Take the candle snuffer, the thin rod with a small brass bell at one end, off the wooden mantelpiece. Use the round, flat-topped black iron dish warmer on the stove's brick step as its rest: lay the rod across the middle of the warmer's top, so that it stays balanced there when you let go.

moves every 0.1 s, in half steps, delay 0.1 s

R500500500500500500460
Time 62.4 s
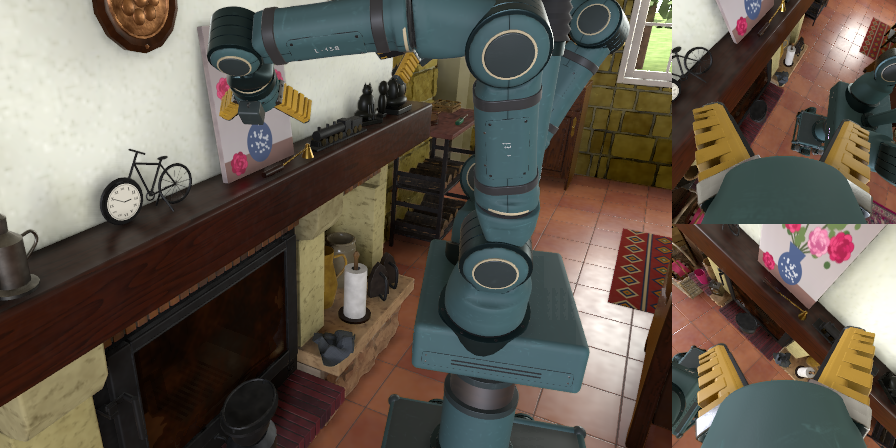C524 R535552596423563499470465589087e635523539 L474553472510565576599499487087e553518421

R496504501502500499460
R491508501504498495460
R481518500507494488500
R468530502511492481460
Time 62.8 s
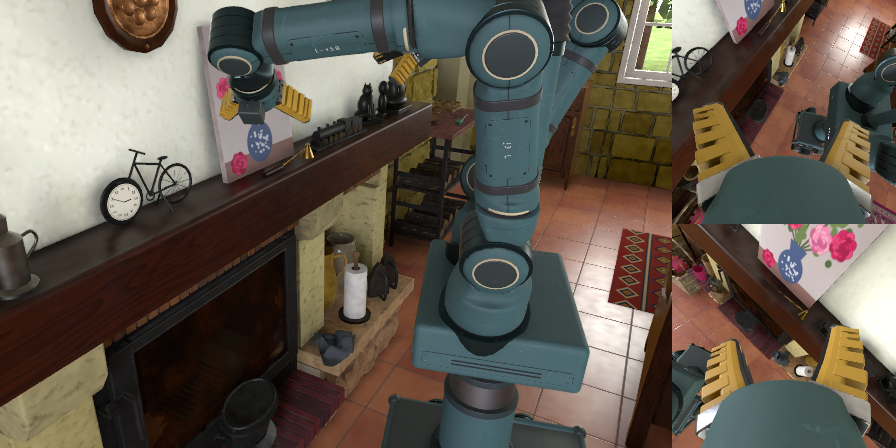C524 R534553596424565500468464588065e634523539 L475553472510565575599499487087e553518421

R458538501515490476467
R453544502518490473500
R452546503520490472500
R453544505520488472500
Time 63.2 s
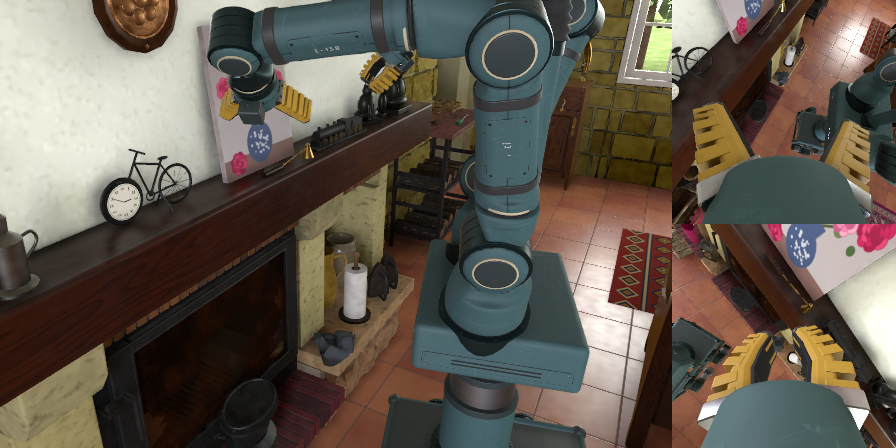C524 R524562596438578503455461580021e624518544 L474553472510565575599499487087e553518421

R452544503519488471500
R453544502517488472500
R453544502518488473500
R452546503520488472500
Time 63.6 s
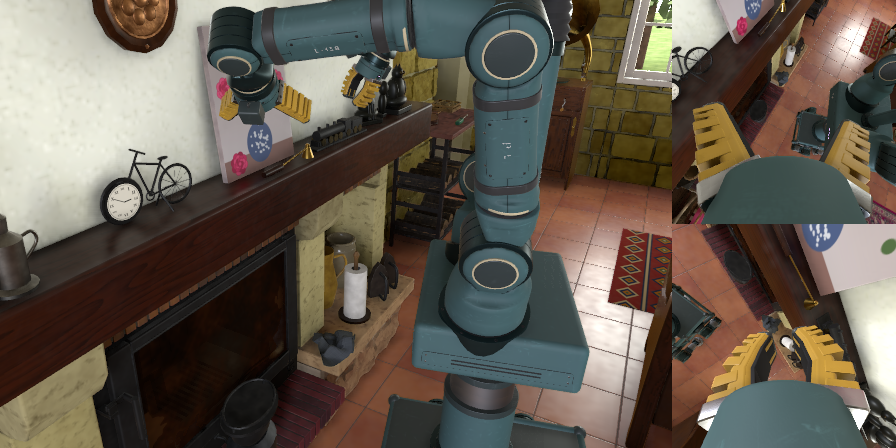C524 R514572597456589510439462570021e611515551 L474553472510565575599499487087e553518421

R452544503520490472500
R452544503520490472500
R452544503518490473500
R450546504518488473500
